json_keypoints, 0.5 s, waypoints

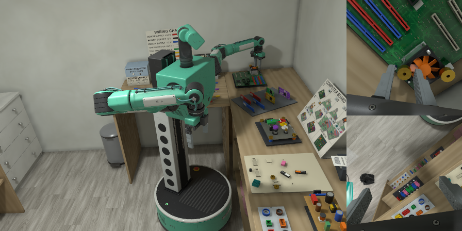R 382 -453 359, 0 0 -100, 0 100 0, 110. L 121 940 104, 0 0 -100, -94 35 0, 31. Base. Camera 935 -1310 1085, -53 68 -51, 82 56 -11
{"right": {"points": [382.5, -452.8, 478.6, 382.2, -517.8, 358.6, 382.3, -387.8, 358.6]}, "left": {"points": [121.5, 939.9, 223.6, 97.7, 949.1, 103.6, 145.1, 931.2, 103.6]}, "base": [0.0, 0.0, 0.000]}

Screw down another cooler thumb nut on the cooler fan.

{"right": {"points": [382.4, -452.8, 478.7, 382.2, -517.7, 358.7, 382.3, -387.7, 358.8]}, "left": {"points": [120.8, 939.4, 223.9, 103.6, 921.3, 103.8, 138.0, 958.5, 103.9]}, "base": [-0.1, 0.1, 0.000]}
